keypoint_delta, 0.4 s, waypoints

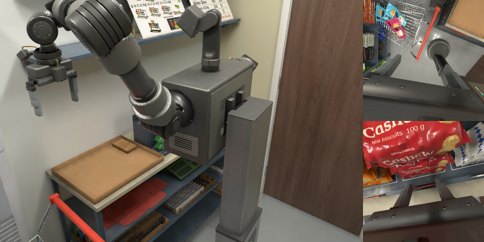R 133 925 1768, -41 85 34, 64 0 77, 59. L -350 347 798, 0 100 0, 55 0 84, 110. Base. Camera 1822, 0 45 89, 100 0 0

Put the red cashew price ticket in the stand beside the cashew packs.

R500505500492500490509500510 L500500500 B500500500
